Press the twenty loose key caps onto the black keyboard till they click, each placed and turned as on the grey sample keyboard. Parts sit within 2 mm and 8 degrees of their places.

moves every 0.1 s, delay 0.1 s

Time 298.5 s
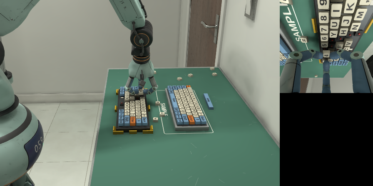C526 R499625505499596528411486544018t500482632i515509632m486508631e456493463

R500500500
hold
R502501499500499500500
R504502499
R504504499
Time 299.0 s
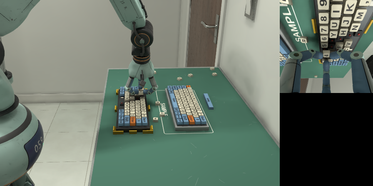C526 R499625505498596528411486544018t500482632i515509632m486508631e456494463

R502504500
R500503500
hold
R500501500
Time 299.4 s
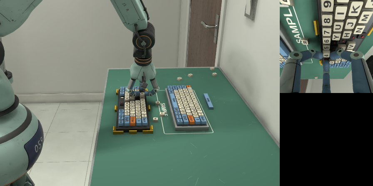C526 R500627505498596528411486543018t500482632i515509632m486508631e458495463

hold
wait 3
Rt500499500i499500500
R500499500t500498500i502501500m498501500
R500497500
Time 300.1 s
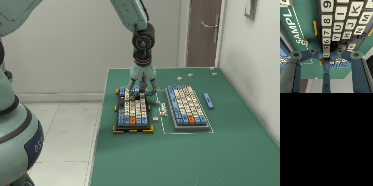C526 R500627505498596528411486543019t500482632i515509632m486508631e458495464

R500496500t500499500
Rm498501501
Rm498501501
hold
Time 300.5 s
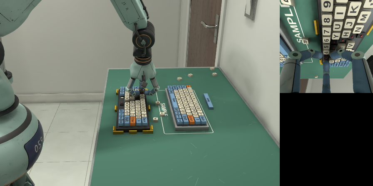C526 R500626505498596528411486544023t500480632i517510632m484509632e457495463

hold
R500501499496500500500t500505500i496497500m504498500
R500501498492500500500
R500501498489500499500t500505500i496497500m504498500
R500501498488500499500t500504500i496498500m504498500
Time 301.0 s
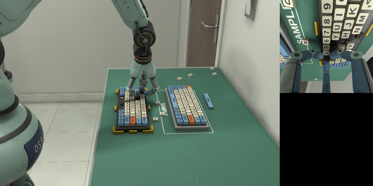C526 R500626504498598522411488544017t500483632i515508633m486508632e457495465

R500501498488500499500t500504500i496498500m504498500
R500502497489500499500t500504500i496498500m504498500
R501502498492500499500t500504500i496498500m504498500
R501501499494500500500t500504500i496497500m504498500
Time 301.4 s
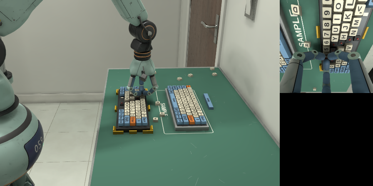C526 R500627503500600505411498545007t500488632i510506633m490506632e456496469

R500502499t500504500i496497500m504498500
R500504500t500505500i495497500m504497500
R500508500t500501499i498499498m501499499
R500511500t500503497i495497496m505497496
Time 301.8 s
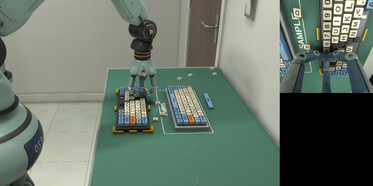C526 R500627502500600500411500545000t500492633i507504633m493504633e456497471

R499511500t500506496i491495494m508495494
Rt500508496i489494494m510494494
hold
hold
R500499499499503500500t500507496m509494494
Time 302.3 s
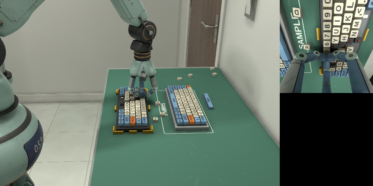C526 R500628502501600500411500545000t500492632i507504632m494504632e456498471

R500490498497507501500t500499502i498499500m501499500
R502487497494515501500t500481508i514509507m483509508
R502488495491525501500t500471510i527516510m472516511
R503491494487535504500t500471508i527516509m473515509
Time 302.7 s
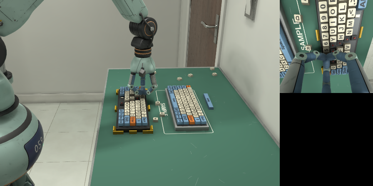C526 R501625501499600495417502556005t500488635i509505634m491505634e455496471

R505492493484543507500m483510504
R506493491484548510500
R506494490486548512500
R506495489489548515500
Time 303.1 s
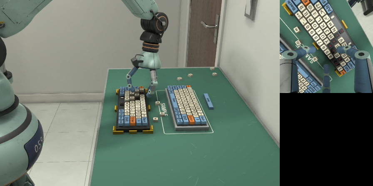C526 R502621498482596479464513592064t500460643i535520643m466520643e460503473

R506496488491547516500
R506499489494539515500
R504502492498530512500
R502502496500517506500
